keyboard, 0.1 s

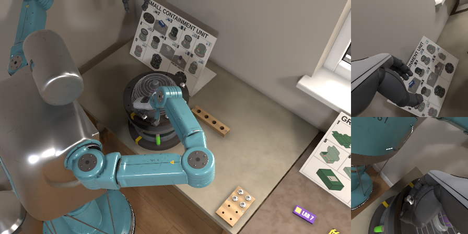R -116 1103 765, 0 100 1, -84 0 54, 8, tips 18 30 106, 18 62 107, 7 44 66. L -157 927 1186, 0 100 0, -94 0 -33, 49, tips 16 -15 124, 21 -79 125, 4 -79 125. Base. Camera 2050, 0 82 57, 100 0 0

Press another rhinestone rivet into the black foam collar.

R> r4 x8 middle 0 0 -2
